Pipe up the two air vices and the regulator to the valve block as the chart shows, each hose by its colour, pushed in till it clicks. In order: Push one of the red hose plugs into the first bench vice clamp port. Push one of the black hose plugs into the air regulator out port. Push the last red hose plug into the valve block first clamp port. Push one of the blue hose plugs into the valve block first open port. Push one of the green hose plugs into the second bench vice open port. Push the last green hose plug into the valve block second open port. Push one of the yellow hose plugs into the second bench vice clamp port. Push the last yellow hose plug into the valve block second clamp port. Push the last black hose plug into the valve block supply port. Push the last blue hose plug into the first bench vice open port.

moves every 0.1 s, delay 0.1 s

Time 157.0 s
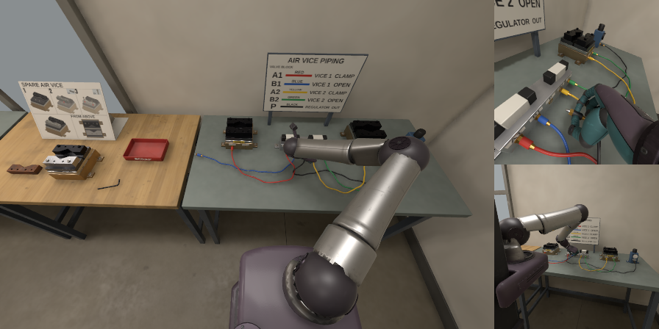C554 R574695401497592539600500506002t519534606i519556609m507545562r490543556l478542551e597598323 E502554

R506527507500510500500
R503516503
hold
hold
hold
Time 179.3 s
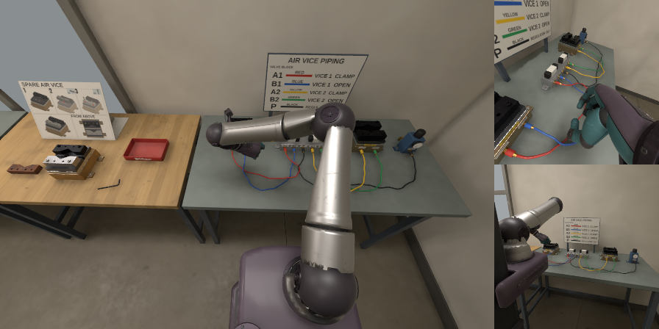C554 R507665386501592539600500496012t517528606i517566608m506543574r490541566l479539560e555583338 E502554

hold
hold
R501499499500500500500
hold
hold
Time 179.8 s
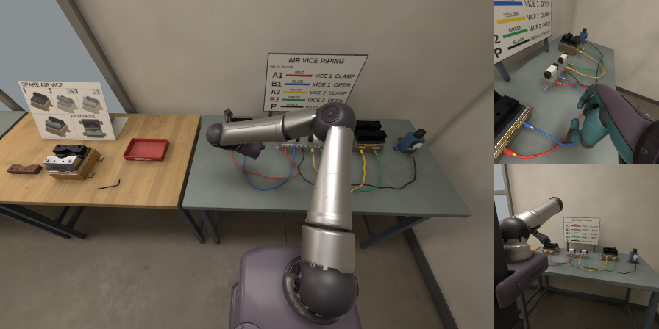C554 R507665386501592539600500497012t517528606i517566608m506543574r490541566l479539560e555583338 E502554

hold
hold
hold
hold
hold
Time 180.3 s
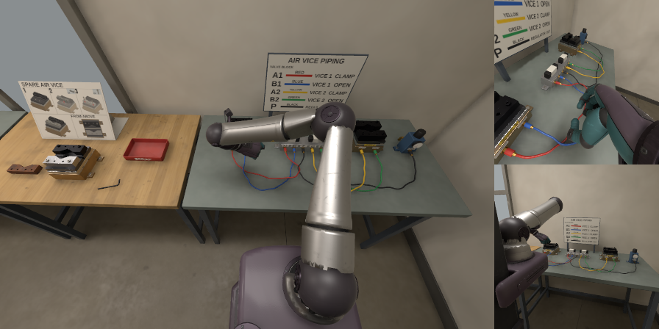C554 R507665386501592539600500497012t517528606i517566608m506543574r490541566l479539560e555583338 E502554

done
